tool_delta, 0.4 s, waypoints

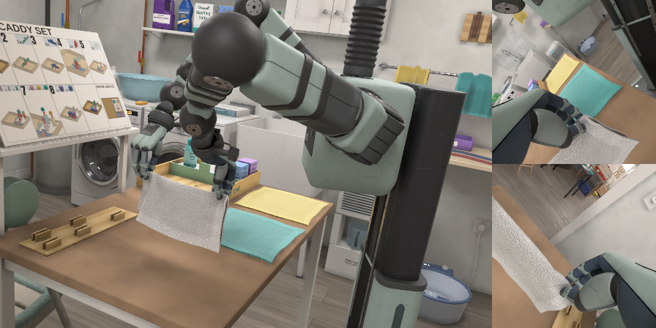R -197 304 970, -1 100 1, -46 1 -89, 0, tips 15 36 103, 20 49 106, 4 47 105, -9 36 47. L -16 305 879, 1 100 0, -47 1 -88, 0, tips 12 -37 102, 19 -49 105, 3 -49 104, -10 -44 103. Base. Camera 480, 3 25 97, 99 -12 0

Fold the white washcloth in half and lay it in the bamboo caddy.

R496494501499501500499t503531481i497480491m500482489r500500500 L496495501499500500500t505471481i498520490m501510496r500500500 B518400422
